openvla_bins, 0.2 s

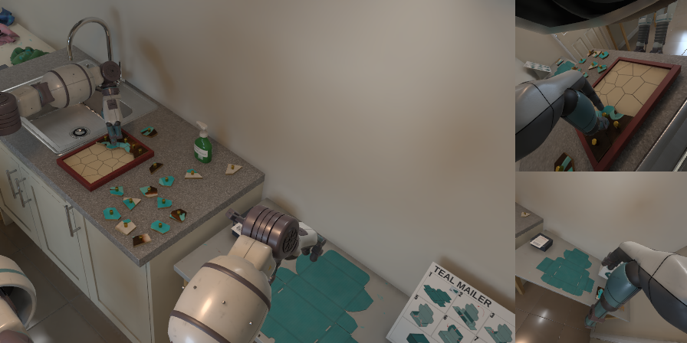R 69 215 1172, -10 74 66, 71 -41 57, 119, tips 21 -14 152, 30 130 154, 6 130 155. L -565 -130 2048, -9 78 63, -42 -60 68, 9, tips 21 -37 153, 23 -78 155, 9 -55 86. Base. Camera 2286, 10 -74 -66

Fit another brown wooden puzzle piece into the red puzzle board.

128 128 128 128 128 128 255 128 128 128 128 128 128 128 128 128 137 126 114 130 116 117 36 128 127 128 128 127 128 128 128 127 128 128 128
